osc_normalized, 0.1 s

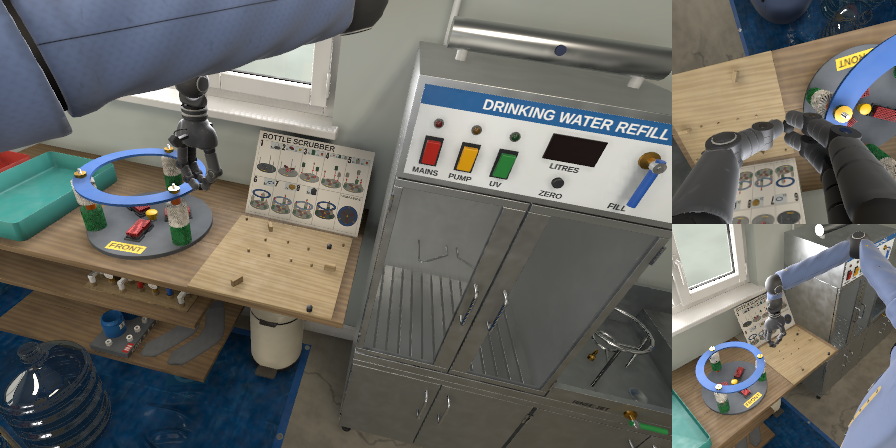R 717 -302 256, 0 0 -100, 47 88 0, 1, tips 0 -12 177, 15 11 178, -15 12 178. Base. Camera -155 -596 760, 82 -8 -57, -1 -99 11

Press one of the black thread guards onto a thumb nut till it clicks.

[0.038, 0.136, 0.041, 0.000, 0.000, 0.000, 1.00, 0.000, 0.000, 0.000, 0.000, 0.000, 0.000, 0.000, 0.000, 0.000, 0.000, 0.000, 0.000]
